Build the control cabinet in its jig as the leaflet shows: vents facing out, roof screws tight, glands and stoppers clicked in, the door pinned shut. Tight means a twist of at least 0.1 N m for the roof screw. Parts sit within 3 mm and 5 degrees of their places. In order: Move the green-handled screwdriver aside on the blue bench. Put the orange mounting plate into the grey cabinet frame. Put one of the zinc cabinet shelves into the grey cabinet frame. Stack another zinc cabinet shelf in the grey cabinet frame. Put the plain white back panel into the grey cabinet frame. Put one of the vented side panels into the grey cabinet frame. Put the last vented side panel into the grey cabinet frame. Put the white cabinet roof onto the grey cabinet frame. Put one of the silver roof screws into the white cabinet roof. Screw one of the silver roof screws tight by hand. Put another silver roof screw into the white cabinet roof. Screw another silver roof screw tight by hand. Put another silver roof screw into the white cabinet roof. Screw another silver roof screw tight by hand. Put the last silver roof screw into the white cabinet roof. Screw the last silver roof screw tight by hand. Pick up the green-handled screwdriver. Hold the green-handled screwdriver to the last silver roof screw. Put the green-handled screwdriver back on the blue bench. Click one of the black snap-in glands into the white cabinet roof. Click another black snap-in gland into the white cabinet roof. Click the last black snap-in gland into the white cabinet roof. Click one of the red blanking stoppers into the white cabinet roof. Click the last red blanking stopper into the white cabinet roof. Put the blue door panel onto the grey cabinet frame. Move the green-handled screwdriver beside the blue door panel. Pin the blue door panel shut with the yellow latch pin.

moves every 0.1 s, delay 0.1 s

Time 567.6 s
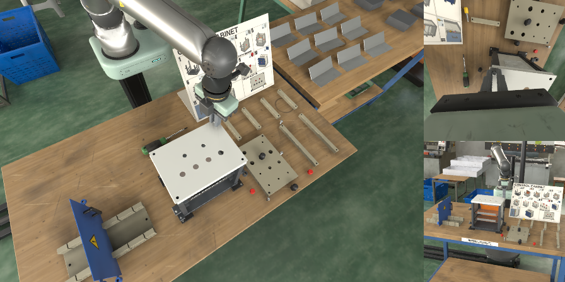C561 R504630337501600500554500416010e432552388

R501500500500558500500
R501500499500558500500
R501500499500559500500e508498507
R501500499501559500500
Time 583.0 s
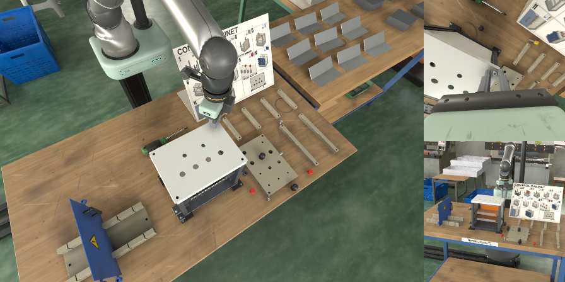C561 R505631337500600500541500591017e451549407

R500502500500449500500
R501502499500444500500
R500501500500444500500
R499501500500445500500
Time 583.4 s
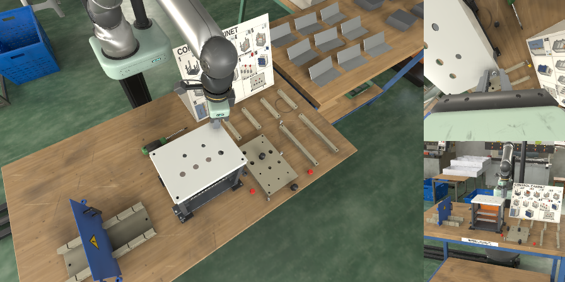C561 R505631337500600500474500597023e448548404

R500501500500445500500
R500502499500444500500
R500501499500444500500e488501488
R500501499500444500500
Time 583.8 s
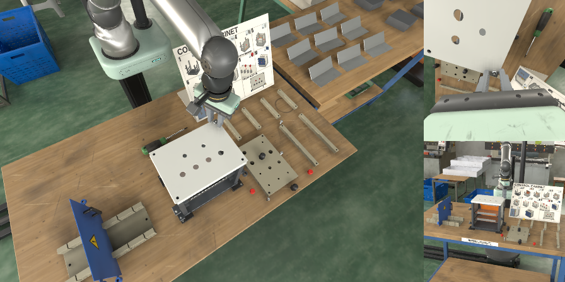C561 R505631337500600500406500534023e443548399

R500502499500445499500
R501502500500445499500
R500502499500444500500
R500502498500444500500
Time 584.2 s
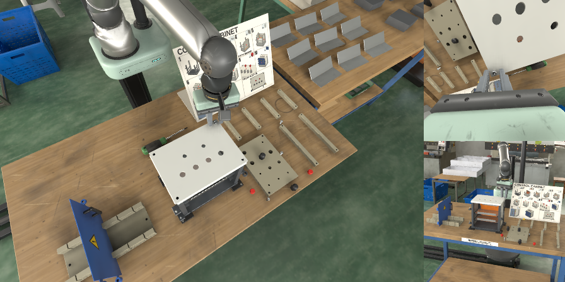C561 R504631338501600500408501461023e439549396

R500502499500445500500
R501502499499444500500
R502502500500444499500
R502502500500444500500
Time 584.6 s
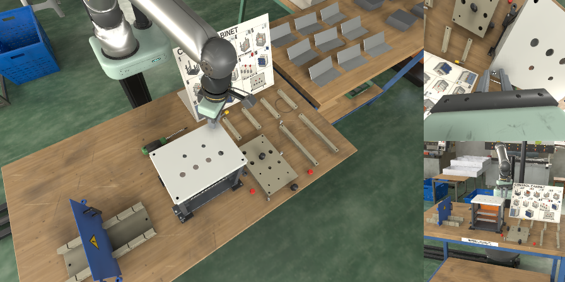C561 R504631337500600500479500402023e435550391

R501502500500444500500
R501501500500445500500e490507488
R500502500500445499500
R500501500500444499500
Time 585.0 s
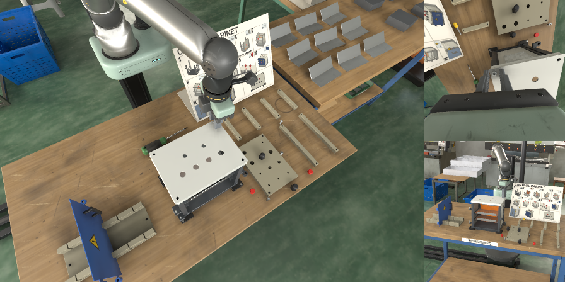C561 R505631337500600500551500414023e432552387

R501501500500457500500
R500502499500480500500
R500501499500495500478
hold
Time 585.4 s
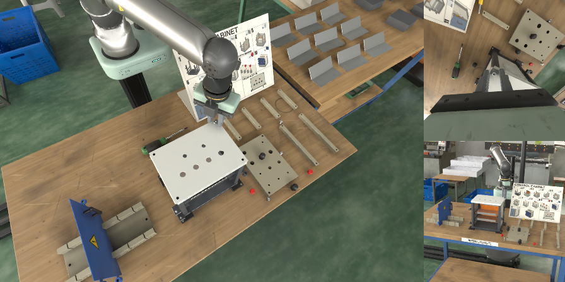C561 R505631337500600500591500459023e429555384

hold
hold
R500502499500513500500
R500502499500536500500
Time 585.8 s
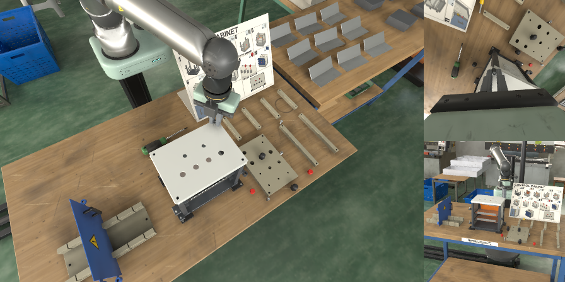C561 R505631337500600501591500459010e429555384

R500502499500552500500
R500502499500557500500
R500502499500557501500
R500502499500557501500
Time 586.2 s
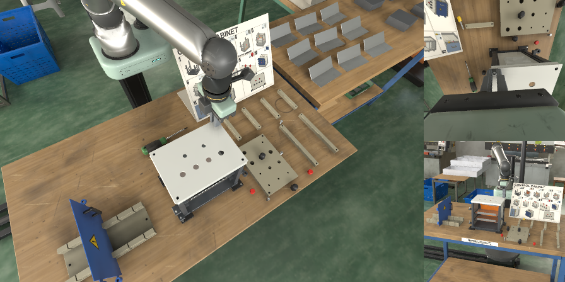C561 R505631337501600500536500407010e433552389

R500502499500557500500e507496508
R500502499500557500500
R500502499500557500500
R500502499500557500500
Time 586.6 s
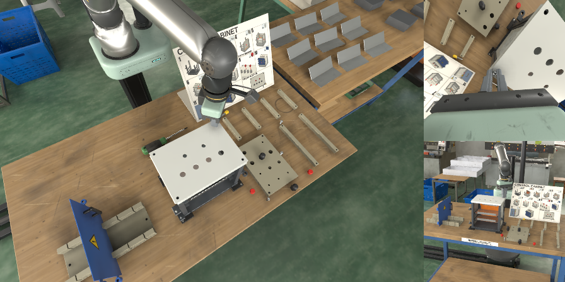C561 R505631337501600500463500407010e436550392

R500502500501557500500
R500502500501557500500
R500502500500558500500
R500502500500558500500
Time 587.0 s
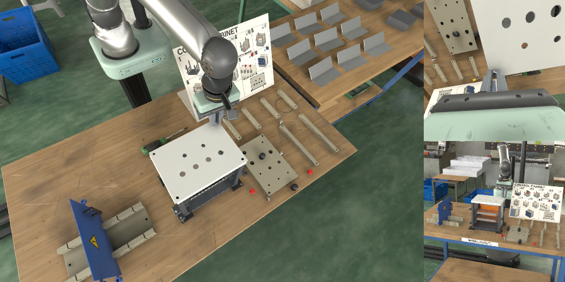C561 R505631337500600500403500476010e441549397

R500502500501557500500
R500502500500557500500
R500502500500558500500
R500502500500557500500e507500507
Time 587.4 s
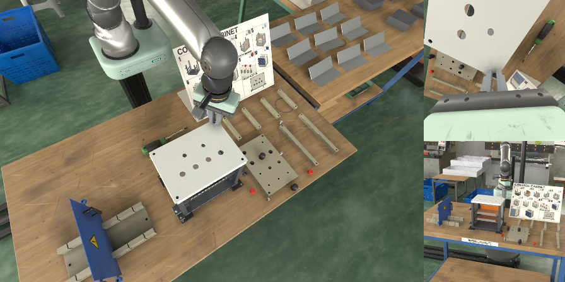C561 R505631337500600500413500549010e444548400

R500502500500557500500
R500502500500558500500
R500503500500558500500
R500503499500557500500
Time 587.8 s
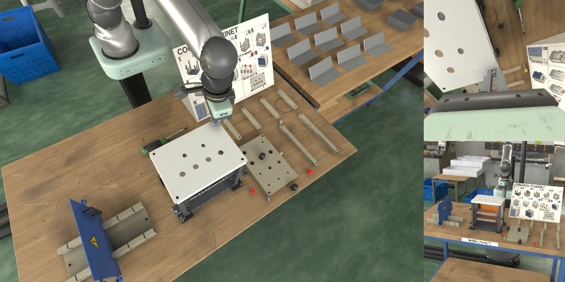C561 R505631337500600500490500599010e449548405

R500503499500545500500
R500503499500523500500
hold
hold
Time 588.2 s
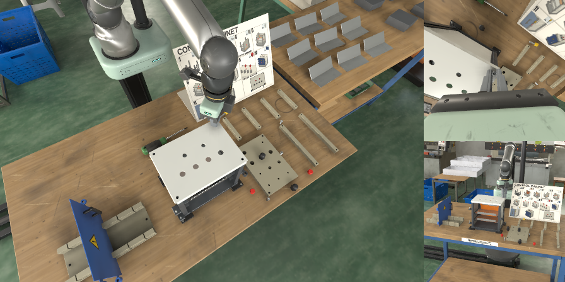C561 R505631337500600500538500592010e451549406

R500502499500502500514
R500502499500501500513
hold
hold
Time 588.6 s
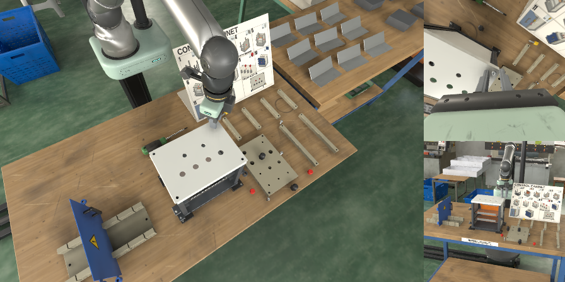C561 R505631337500600500539500592023e451549407

hold
hold
R499494499
R501487501500499499500
R513482508498490499500
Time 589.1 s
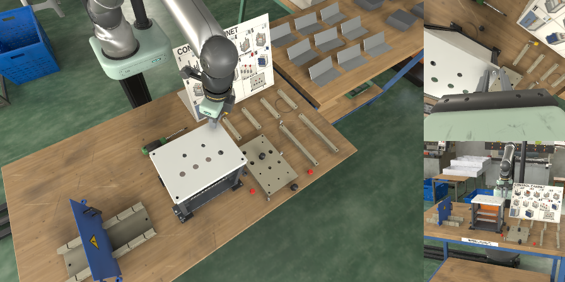C561 R505628337501600500539500592023e451548407

R527483515496479499500
R537487521495471499500
R540489523495468499500
R540490523495469500500
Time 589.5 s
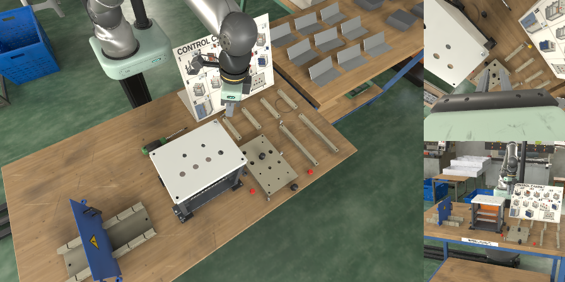C561 R517622344503600495505505600023e452547410

R537492521495471500500
R530499518496475500500
R524507515496477501500
R525521514495474503500
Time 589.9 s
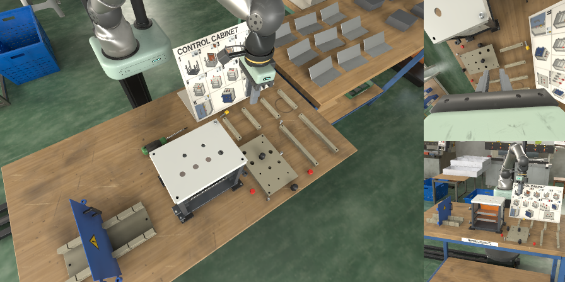C561 R533621353505599489460512591023e458550414

R526532515493471504500
R528536516492468505500
R528537516492467505500
R530538517492466505500
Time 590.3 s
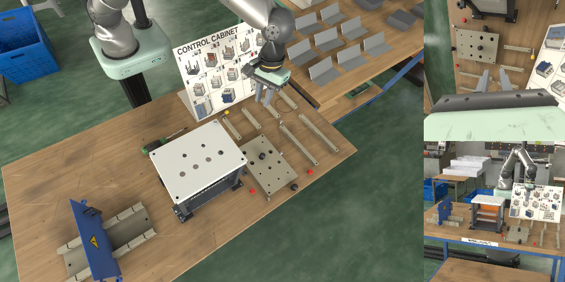C561 R544634359505598481426516565023e464555415

R529538516492466505500
R530537517492467505500
R530537517492467505500e518524502
R530537517492466505500e517525501
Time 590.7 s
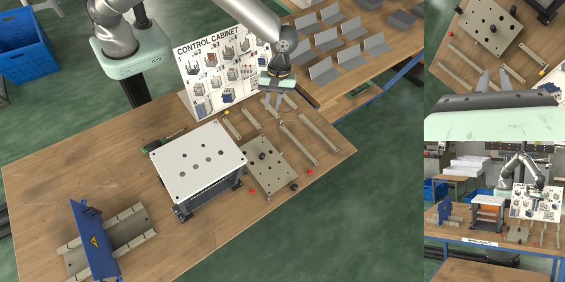C561 R557651366509596473402514517023e473564417

R529537516492467505500
R528534516492469505500
R526531515493472505500
R519523510495479503500
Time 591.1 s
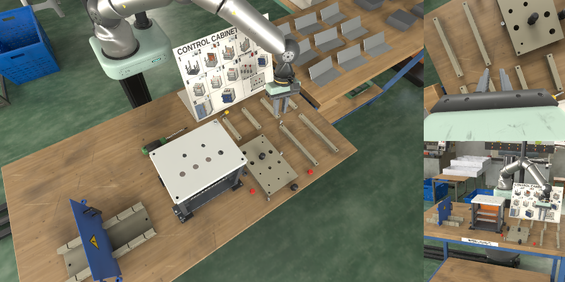C561 R571668374516593468407503463023e482580419

R512515507497487501500
R506506504499494500500
R502502502500498500500
hold
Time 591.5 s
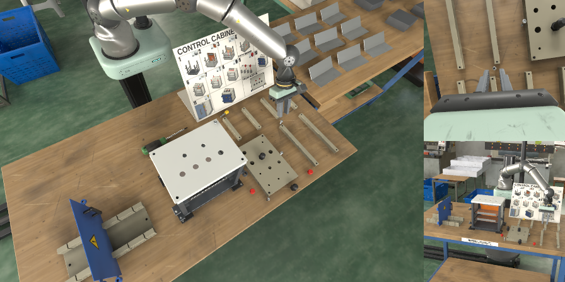C561 R575672376518593467413500451023e484583419

hold
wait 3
R501507497
R503513494
R503517493
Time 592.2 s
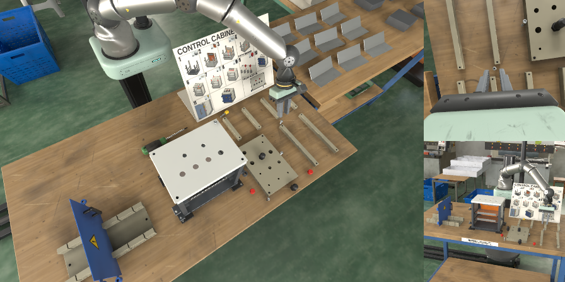C561 R575673376519593467413500451023e484584419

R503516494
R503513495499500500500
R502511497
R501506499
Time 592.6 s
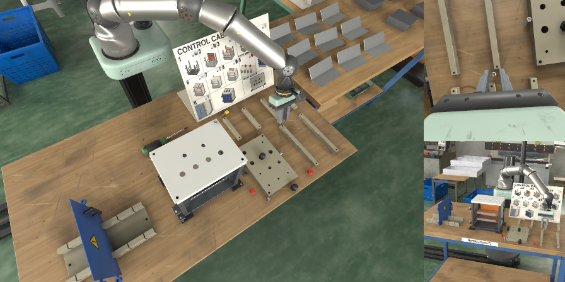C561 R576680373518593467413500452023e486591417

hold
hold
R500500500500500500478
hold
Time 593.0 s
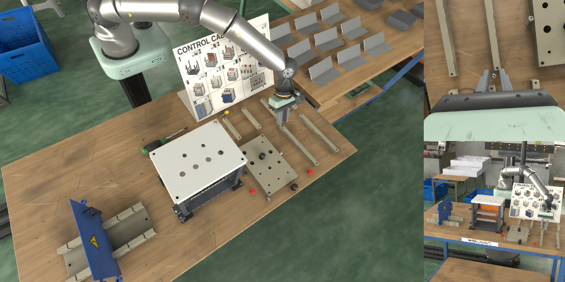C561 R576682372518592467413500451023e486592417

hold
hold
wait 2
R500491499500499501500
R498482497500498501500
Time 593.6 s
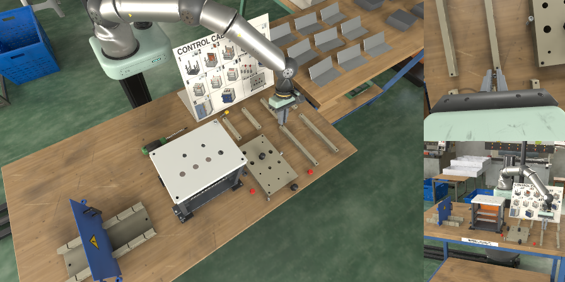C561 R576682372518592467413500451010e486592417

R491473488501494500500
R483468479501490500500
R480463473501488500500
R479462473501487501500
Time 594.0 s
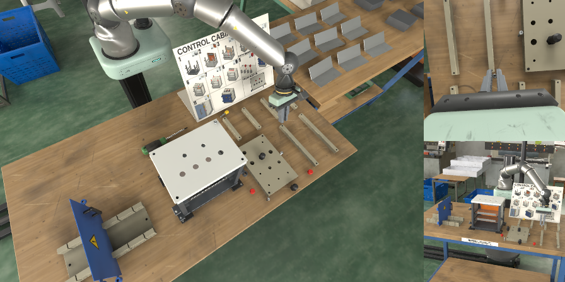C561 R571669366522593469419500442010e478579411

R479462473501487501500
R478461472501487501500
R478461472501486501500
R478462472501486501500
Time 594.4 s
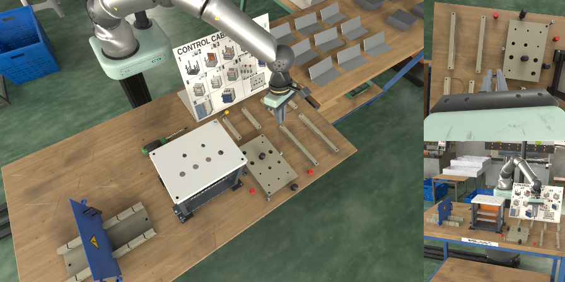C561 R563653355526593474430500428010e469570404

R478462472501487500500
R479462472501487500500e474491479
R478463472501487501500e476496480
R477465470500486501500
